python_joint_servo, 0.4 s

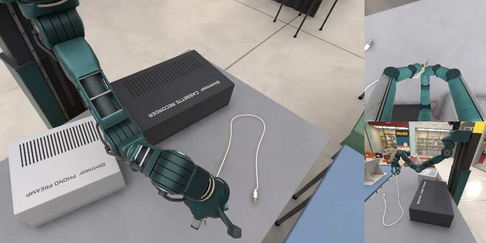R joints 13 51 83 33 -103 141, 634 -64 949, 4 0 -100, -74 -68 -3, 5, tips 0 -17 152, 6 4 149, -7 4 149. Torso joints 575. Base. Camera 684 -259 1563, -35 51 -79, 78 63 6
arm.servo_j([0.224, 0.893, 1.446, 0.583, -1.800, 2.458])
arm.gripper.move(0.005)
arm.move_thumb(0.000, -0.017, 0.152)
arm.move_index(0.006, 0.004, 0.149)
arm.move_middle(-0.007, 0.004, 0.149)
torso.move(0.575)
base.move(0.000, 0.000, 0.000)

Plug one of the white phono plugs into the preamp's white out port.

arm.servo_j([0.225, 0.889, 1.460, 0.585, -1.807, 2.462])
arm.gripper.move(0.031)
arm.move_thumb(0.000, 0.017, 0.129)
arm.move_index(-0.024, -0.013, 0.119)
arm.move_middle(0.024, -0.013, 0.119)
base.move(-0.064, 0.000, 0.000)
